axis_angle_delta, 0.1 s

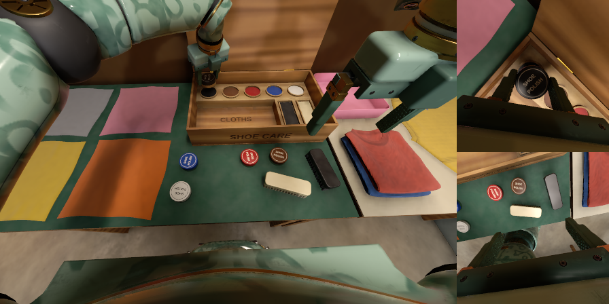R 356 -207 1007, 0 0 -100, 0 -100 0, 110. L 697 47 868, 26 16 -95, 50 -87 -1, 55. Base. Head -3 60. Camera 206 -3 1198, 50 -2 -87, -5 -100 0

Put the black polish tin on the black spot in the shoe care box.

right position: 0.0 0.0 0.0
left position: 0.0 0.0 -0.3; gripper: 4.7
base: 0.0 0.0 0.0
head: 0.0 -0.1
